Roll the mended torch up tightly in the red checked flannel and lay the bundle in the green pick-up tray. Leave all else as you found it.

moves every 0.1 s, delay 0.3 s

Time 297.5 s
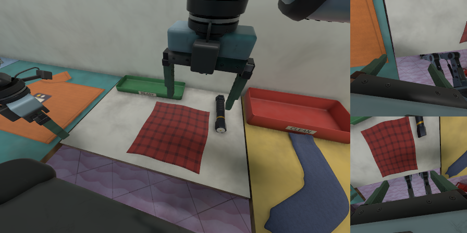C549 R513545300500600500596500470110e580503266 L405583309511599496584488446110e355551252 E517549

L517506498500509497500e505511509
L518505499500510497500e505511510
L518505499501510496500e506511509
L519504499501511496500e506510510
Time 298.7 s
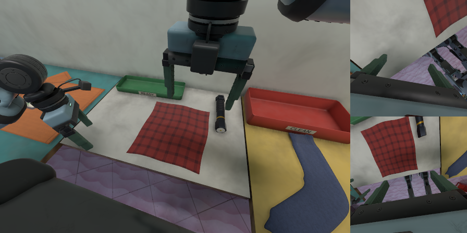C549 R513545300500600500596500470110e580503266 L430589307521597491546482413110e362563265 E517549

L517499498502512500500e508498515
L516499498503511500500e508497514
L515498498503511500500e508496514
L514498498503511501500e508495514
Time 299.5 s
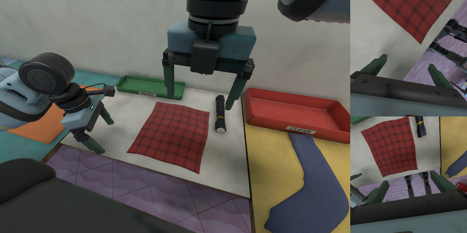C549 R513545300500600500596500470110e580503266 L444589306518598491514488402110e370563279 E517549

L508498499503509502500e506493510
L507498498503509502500e506491509
L506498498502508502500e504491508
L505498499502507503500e505491509
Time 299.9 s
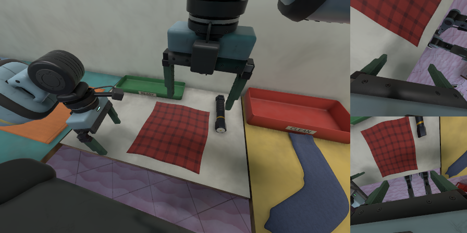C549 R513545300500600500596500470110e580503266 L449588305513599493497493400110e373559285 E517549

L504498499502507503500e505491508
L503498499502506503500e505491507
L502499499502506502500e504492505
L502499500502505502500e504492505
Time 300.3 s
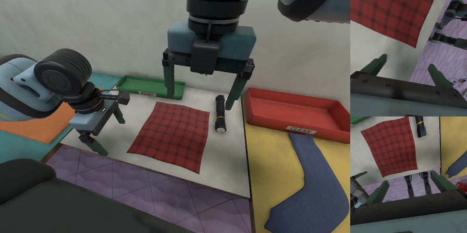C549 R513545300500600500596500470110e580503266 L452587304508600495485496401110e375555289 E517549

L501498500502504502500
L501498500501504502500e503493504
L501499499501504502500
L500499500501503502500e503494503
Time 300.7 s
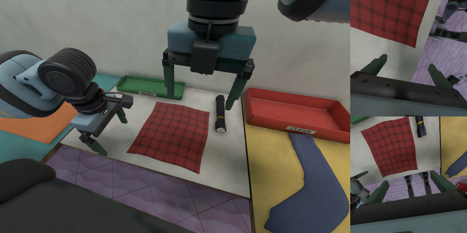C549 R513545300500600500596500470110e580503266 L453586304504600498477499403110e377551291 E517549

L500500500501502501500
L500500500501502501500
Le501496501
L500499500
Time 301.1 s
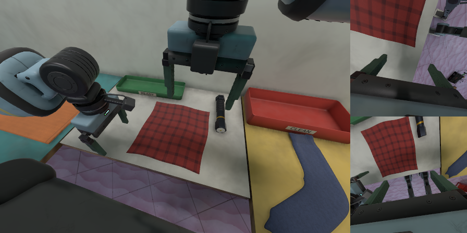C549 R512545300500600500596500470110e580503266 L453586304501600499472500404110e378549293 E517549

hold
hold
R503504504500500500460 L500500500500500500460
R508509509500499500460 L500500500500500500460
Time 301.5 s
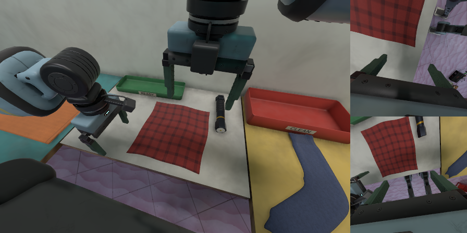C549 R512545300500600500596500470110e580503266 L453585304500600500470500404110e378548293 E517549

R514516515500499500460 L500500500500500500460
R519522521500499500467 L501500500500500500460
R522527526500499500500 L501500500500500500460
R524529528500498500500e509516503 L500500500500500500466
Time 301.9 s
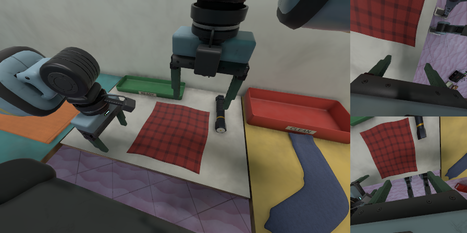C549 R515548302500600500596500471089e581505267 L453585304500600500471500404082e378548293 E517549

R524529528
R524529528501498500500 L500500500
R524530528
R524529528500499500500
